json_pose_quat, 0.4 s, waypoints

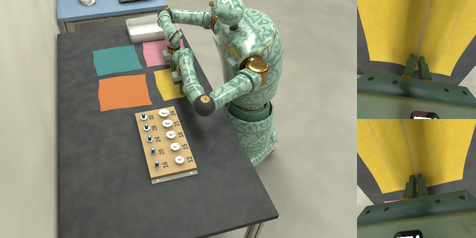R 447 -106 14, 0 0 -100, 100 1 0, 7. L 444 81 13, 0 0 -100, -100 -2 0, 12. Base. Camera 782 1254 1078, -18 -67 -72, -97 26 0
{"right": {"position": [0.447, -0.106, 0.014], "rotation": [0.001, 0.702, 0.712, 0.001], "gripper": 0.007}, "left": {"position": [0.444, 0.081, 0.013], "rotation": [0.001, -0.714, 0.700, 0.000], "gripper": 0.012}, "base": [0.000, 0.000, 0.000]}

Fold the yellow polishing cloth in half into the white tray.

{"right": {"position": [0.448, -0.106, 0.010], "gripper": 0.002}, "left": {"position": [0.445, 0.081, 0.011], "rotation": [0.001, -0.714, 0.701, 0.001], "gripper": 0.005}}
